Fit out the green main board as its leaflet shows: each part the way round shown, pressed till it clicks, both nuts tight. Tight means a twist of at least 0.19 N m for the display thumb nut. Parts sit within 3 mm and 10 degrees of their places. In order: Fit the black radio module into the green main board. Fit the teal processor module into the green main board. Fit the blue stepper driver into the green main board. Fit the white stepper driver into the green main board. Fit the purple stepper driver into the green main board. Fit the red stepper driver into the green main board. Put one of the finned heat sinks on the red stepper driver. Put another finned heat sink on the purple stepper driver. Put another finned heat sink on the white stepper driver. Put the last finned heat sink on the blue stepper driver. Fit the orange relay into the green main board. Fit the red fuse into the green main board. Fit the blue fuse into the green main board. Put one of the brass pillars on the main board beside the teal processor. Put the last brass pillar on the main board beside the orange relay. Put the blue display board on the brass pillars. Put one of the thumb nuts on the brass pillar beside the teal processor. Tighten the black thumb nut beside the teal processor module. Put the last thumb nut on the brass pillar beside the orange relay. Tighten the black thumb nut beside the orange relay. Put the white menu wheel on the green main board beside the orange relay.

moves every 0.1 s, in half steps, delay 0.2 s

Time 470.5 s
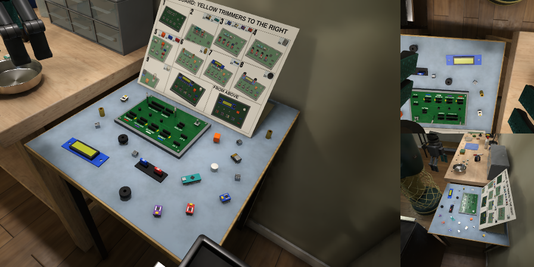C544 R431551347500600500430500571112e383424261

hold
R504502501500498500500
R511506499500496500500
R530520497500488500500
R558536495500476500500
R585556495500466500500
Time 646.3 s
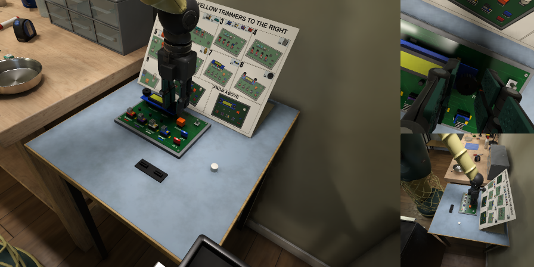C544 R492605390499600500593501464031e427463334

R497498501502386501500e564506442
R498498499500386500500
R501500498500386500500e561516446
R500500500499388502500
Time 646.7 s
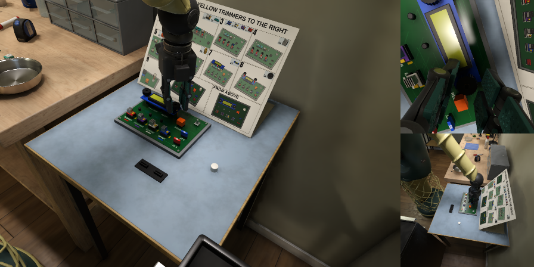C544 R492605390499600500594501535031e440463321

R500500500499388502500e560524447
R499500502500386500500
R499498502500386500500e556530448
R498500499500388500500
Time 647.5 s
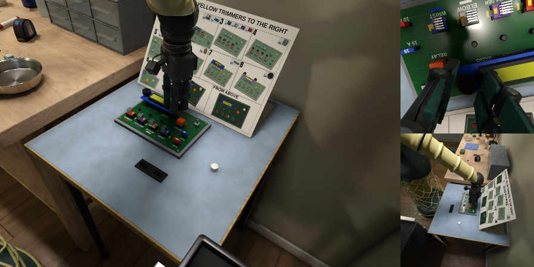C544 R492605389500600499444501583031e463474299

R500500500499388502500e541542462
R500500500500386500500
R501500498500386500500e536542465
R498500499500386500500
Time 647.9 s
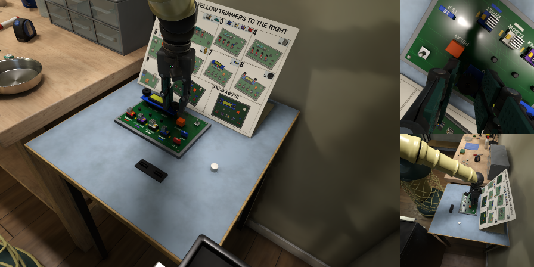C544 R492604390500600499401501513031e473482290

R498500499500388500500
R498500499500392500500e525538474
R499498502502392501500
R500500500499392502500e524540478
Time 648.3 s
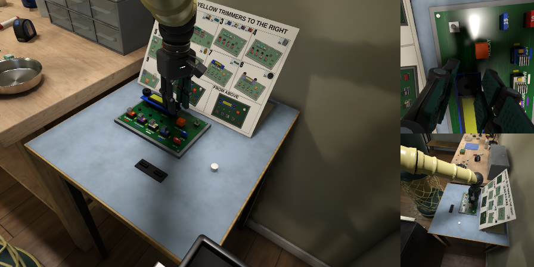C544 R492605389501600500425501434031e479490284

R499500502500394500500
R499500502500396500500e517534484
R500498500500396500500
R501500498500396500500e515534486
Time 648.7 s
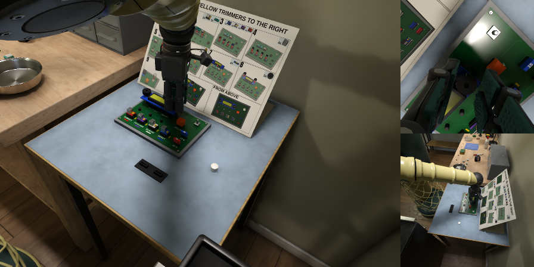C544 R492604389501600501495501400031e484498279

R498500499500396500500
R497500501499398502500
R499498502500408500500e509522492
R500500500500428500500
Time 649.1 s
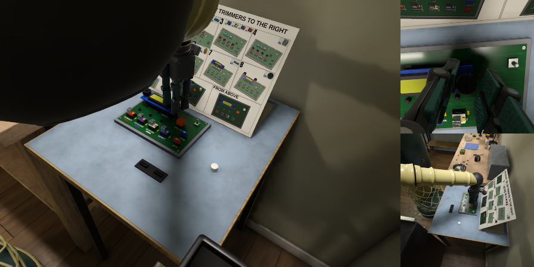C544 R492604389500600501567501426031e487505276

R498502499500454500500
R499500502500480500500
R497498501500494500482
R500498500500500500500
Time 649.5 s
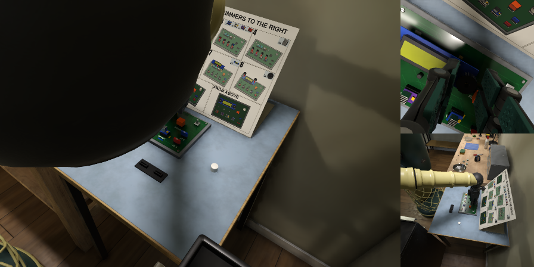C544 R492604389499600501596501471031e488508275

hold
hold
hold
hold
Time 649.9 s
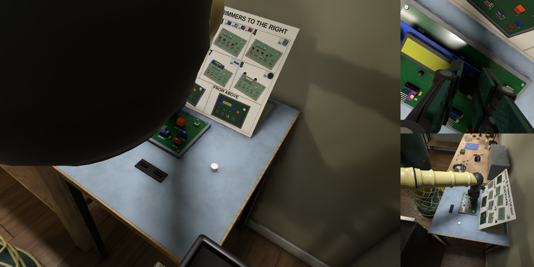C544 R492604389499600501596501473022e488509275

R500500500500518500500
R500500500500540500500e499498502
R500500500500568500500
R500500500500590500500
R500500500500602500500e489474509
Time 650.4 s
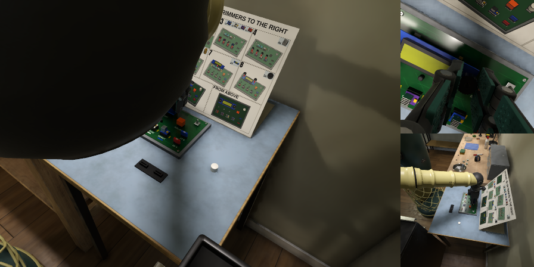C544 R492604389499600501592501460022e488508275

R500500500500604500500
R500500500500604500500e488472513
R500500500498604499500
R500500500498604499500e485470516
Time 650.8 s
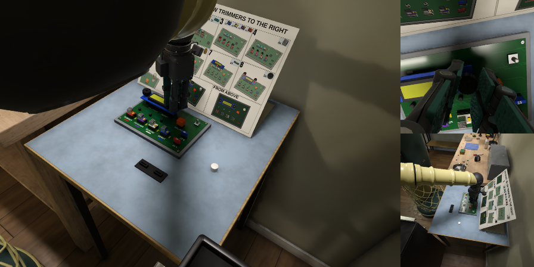C544 R492604389500600501551501414022e486503277

R500500500498606499500
R500500500498608499500e481466521
R500500500498608499500
R500500500498608499500e476464524
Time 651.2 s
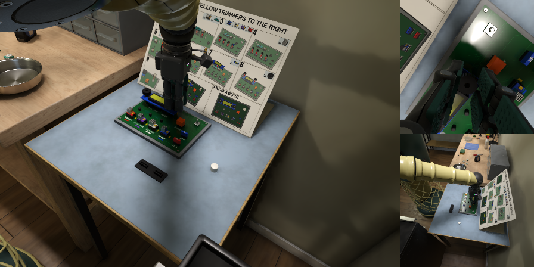C544 R492604389500600501466501406022e482496280

R500500500498608499500
R500500500498608499500e473464527
R500500500498610499500
R500502500498614499500e467460534
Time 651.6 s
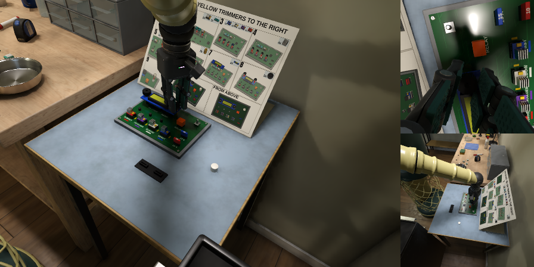C544 R492604389500600501409501459022e477488285

R500500500498614499500
R500500500498614499500e458460539
R500500500498614499500
R500500500498614499500e455462545
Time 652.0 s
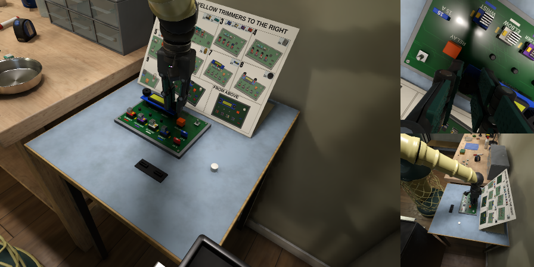C544 R492604390500600500405500531022e471480292

R500500500498612499500
R500500500498612499500e449466551
R500500500496614499500e446468552
R500500500496614499500
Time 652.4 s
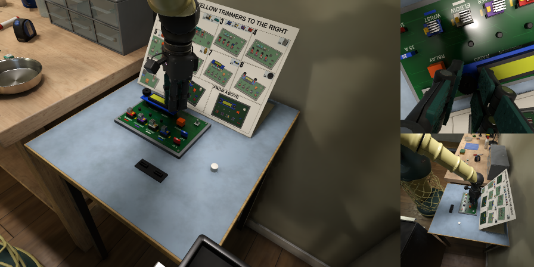C544 R492605390498600500470499595021e462472301

R500502500496614499500
R500502500498614499500e441480555
R500502500498612499500
R500502500498612499500e441488557
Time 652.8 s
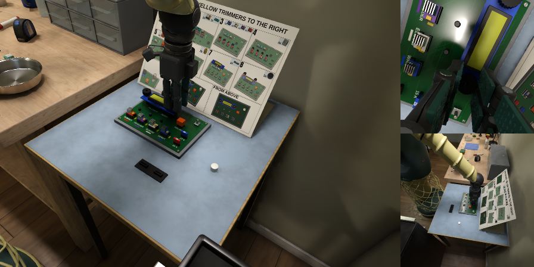C544 R492605390498600500552501585022e450466312

R500502500498614499500
R500502500498608499500
R500500500498582499500e453498542
R500500500499554497500
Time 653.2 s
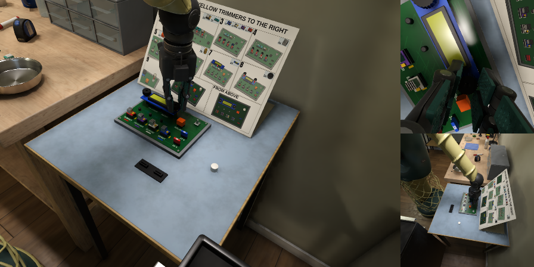C544 R492605390498600501598502518022e438463323

R500500500501528498500
hold
hold
R500500500498502499515
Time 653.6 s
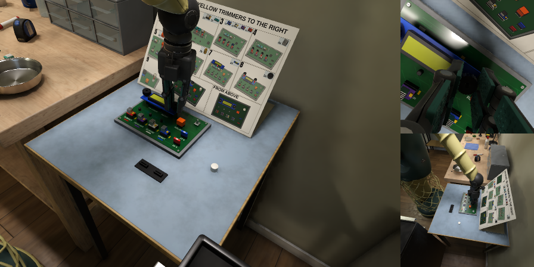C544 R492605390498600501597502477022e431463330

R500500500498502499507
hold
hold
R501496498
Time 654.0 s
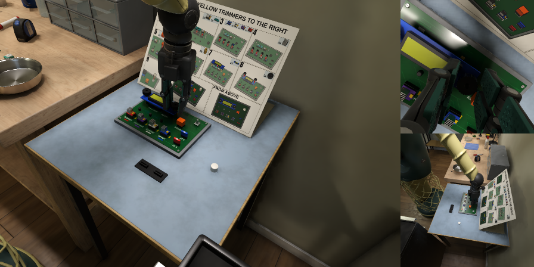C544 R491605390499600500597502475030e431463330

R501480496500498500500
R508466488500494500500
R526470458502480501500
R546486426502464501500e552482426
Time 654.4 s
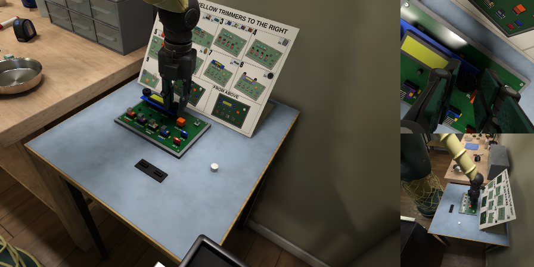C544 R492604389499600500597501475029e430462330

R564498402500452500500e570490409
R571502392500446500500e575496400
R572504388500444500500e574502395
R571512392500446500500e571510400
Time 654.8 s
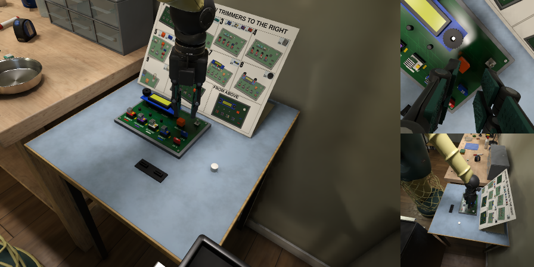C544 R499600378499600501600501494029e439458315

R561538406498454499500e568526423
R545558428498464499500
R524554462498480499500
R509534486
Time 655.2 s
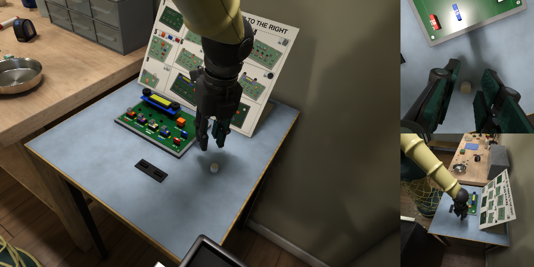C544 R514602355498600501594501534029e454460294

R499514497
R497502501500500500500
hold
hold
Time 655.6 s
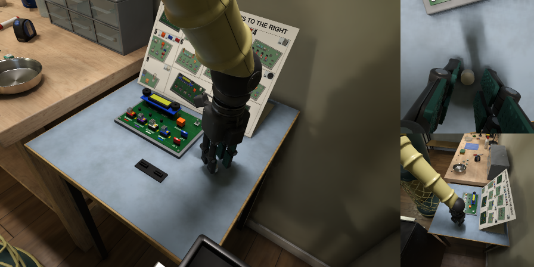C544 R519612347498600500589501545029e460465292

R500504500
R499508502
R500518500
R500524500
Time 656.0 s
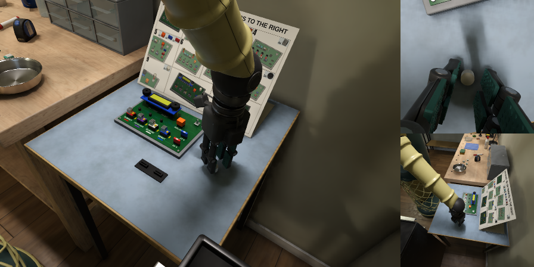C544 R519612347498600500589501546029e460466292

R500520500
R499512502
hold
hold
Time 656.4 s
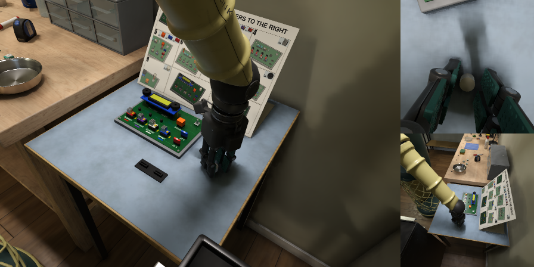C544 R519616347498600500589502546029e462468293

R500498500501500498478
hold
R498500499
hold
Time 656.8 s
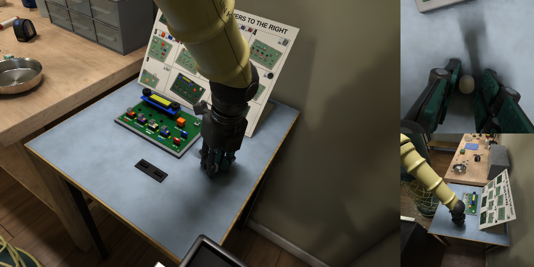C544 R519617347499600501589501545024e462468294

hold
hold
R498476506
R495452515500506500500
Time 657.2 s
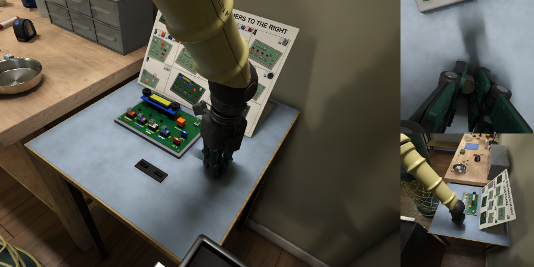C544 R519617347499600501589501546014e462468294

R483444547500520500500e468476523
R470454583499536502500e457484558
R463476612497546501500e450498593
R460494624498550499500e448512607
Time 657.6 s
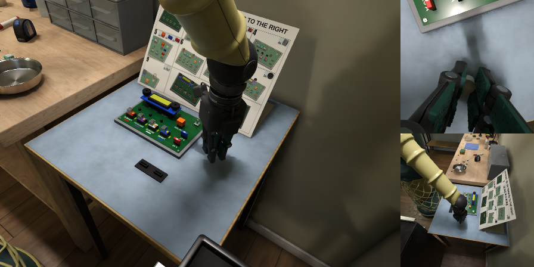C544 R517609352499600501592500540013e457464295

R463500612500546500500
R470500589503538499500
R482506551503524499500
R492510520
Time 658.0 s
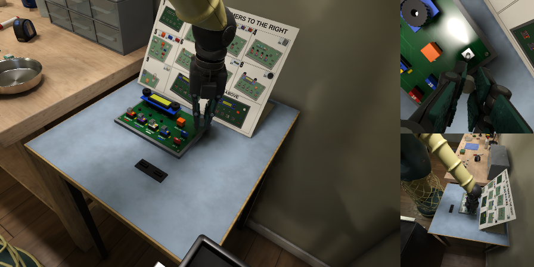C544 R509606378498600500600502502013e447466316

hold
R501502498
hold
hold
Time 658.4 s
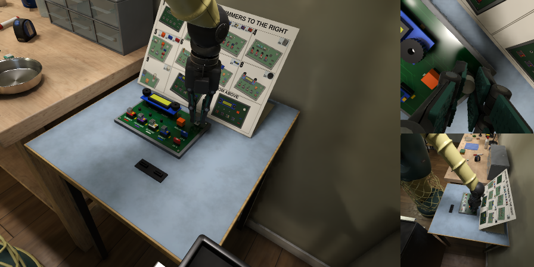C544 R507608383499600501600501495013e444468323

R500500500
R500502500
R500506500
R500510500
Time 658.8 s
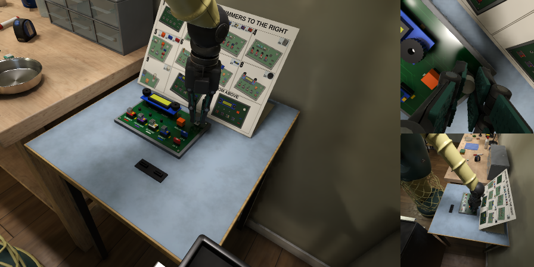C544 R507608383499600501600501495013e444468323

R500514500
R500516500
R500518500
R500516500
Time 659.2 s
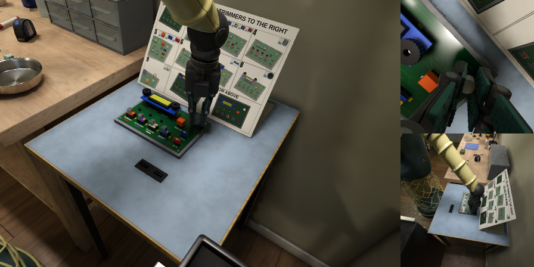C544 R507610383499600501600501495013e444469323

R500514500
R500516500
hold
hold
R500508500
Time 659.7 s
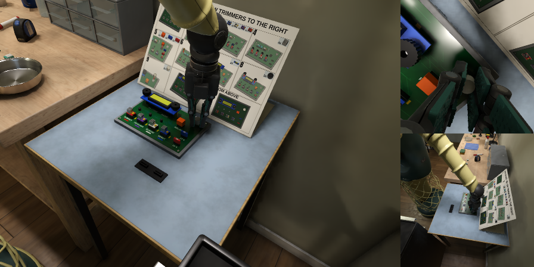C544 R507611383499600501600501495013e445470324

R500500500
R500498500
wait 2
R500498500501500498515
R500498500501500498508
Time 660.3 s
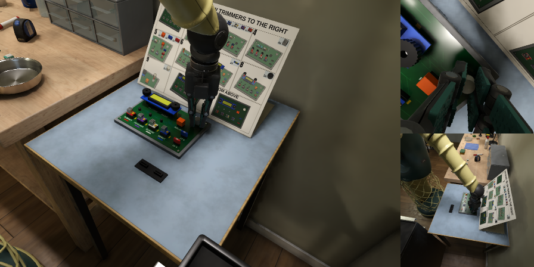C544 R507611383499600500600501495013e445470324

hold
hold
R498494499
R498482499e499490489
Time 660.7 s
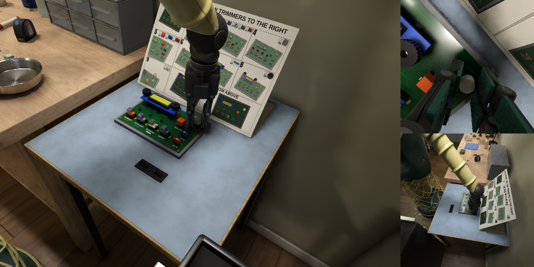C544 R507611383499600501600501495022e444470324

R498454499
R498418499
R482390497500490500540
R457380489500474500540e457424443
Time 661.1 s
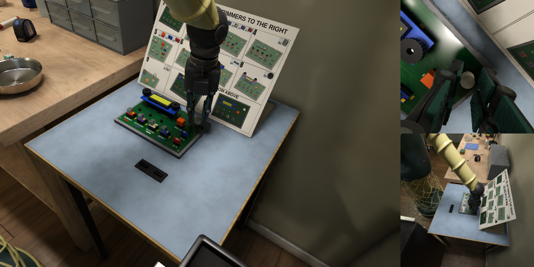C544 R507607383500600501600500495022e443467322

R425398477499456502540e457422428
R400430465497438501535e458428424
R382462461497426501500e467440425
R376484462499422502500
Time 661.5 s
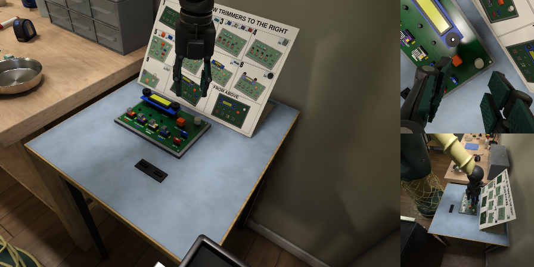C544 R499583380500600501599500514059e434451311

R378498462499424502500
R384502462497428503500e489470442
R406502471497442503500
R441500482499464502500
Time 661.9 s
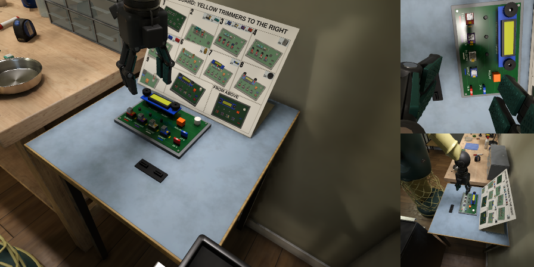C544 R476578373500600501581500558070e426440296

R471502491499482502500
hold
R498502499499498502500
hold
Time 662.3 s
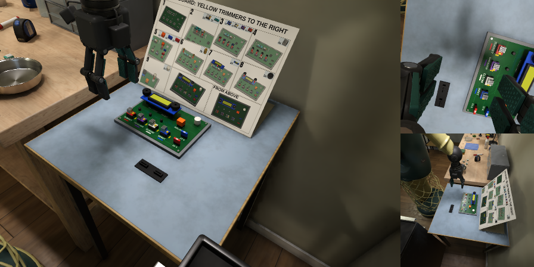C544 R459578368500600500555500584070e425436290

hold
hold
hold
hold
